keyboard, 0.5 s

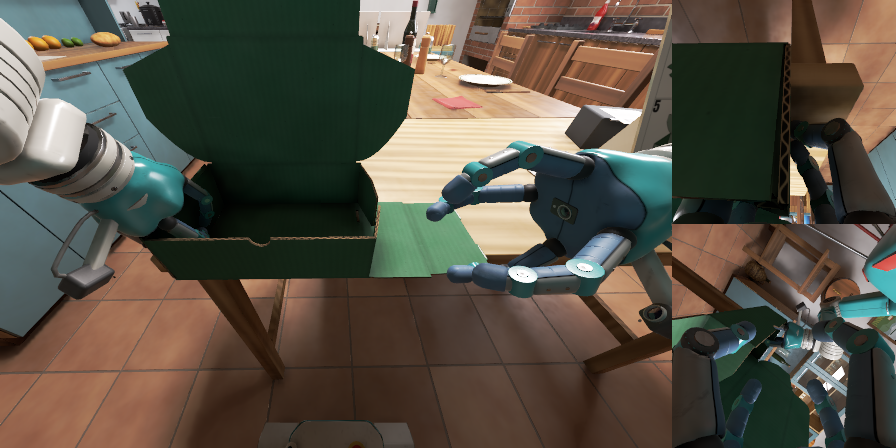R 100 129 123, -96 28 -7, -29 -94 18, 66, tips 0 -40 123, 40 0 123, 0 40 123, -40 0 123. L -195 214 225, 5 90 43, -71 34 -62, 10, tips 0 13 122, 11 0 122, 0 -11 122, -14 0 122. Base. Head 0 43. Camera 1014, 0 68 73, 100 0 0

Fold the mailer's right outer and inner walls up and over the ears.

R> d35 f89 s30 k10 e12 j13 L> x10
